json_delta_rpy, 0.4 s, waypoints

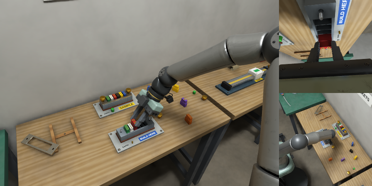R 515 57 77, 0 61 -79, -100 1 0, 28. Camera 83 303 632, 66 -40 -64, -49 -87 3

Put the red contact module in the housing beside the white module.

{"arm": {"position": {"x": 0.0, "y": 0.0, "z": -10.4}, "grip": 0.00}}
